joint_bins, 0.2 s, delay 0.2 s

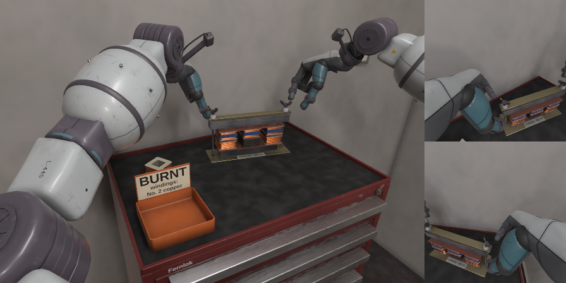R joints 130 36 -70 68 -98 68 -140, 989 -174 172, 3 42 -91, 100 -1 3, 34, tips 22 20 153, 22 95 155, 8 55 93. L joints 130 32 -70 67 80 -68 42, 993 123 172, 3 -42 -91, -100 1 -3, 36, tips 22 -20 153, 22 -98 154, 8 -55 94. Torso joints 299. Camera 235 292 455, 86 -23 -45, -25 -97 0

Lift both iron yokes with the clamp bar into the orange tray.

128 127 128 127 128 128 128 53 128 129 128 128 126 128 128 128 128 127 128 128 128 127 129 128 20 129 123 127 129 134 127 128 128 126 128
